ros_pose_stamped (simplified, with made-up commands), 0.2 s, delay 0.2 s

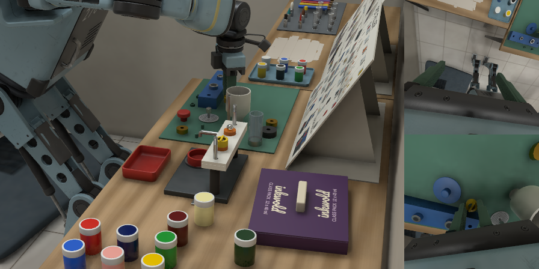R 507 -129 37, 0 -1 -100, 47 -88 0, 24. L 353 238 356, 0 0 -100, 0 -100 0, 110. Camera 849 -1649 703, -23 86 -45, 96 26 1
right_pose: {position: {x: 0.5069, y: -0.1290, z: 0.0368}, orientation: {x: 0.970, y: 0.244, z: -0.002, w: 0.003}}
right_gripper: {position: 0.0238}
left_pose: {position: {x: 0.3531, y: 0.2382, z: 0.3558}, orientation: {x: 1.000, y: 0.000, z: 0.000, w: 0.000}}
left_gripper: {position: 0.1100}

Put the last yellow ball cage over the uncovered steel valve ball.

right_pose: {position: {x: 0.5144, y: -0.1611, z: 0.1096}, orientation: {x: 0.943, y: 0.332, z: 0.000, w: 0.003}}
right_gripper: {position: 0.0178}
left_pose: {position: {x: 0.3528, y: 0.2382, z: 0.3559}, orientation: {x: 1.000, y: 0.001, z: 0.000, w: 0.000}}
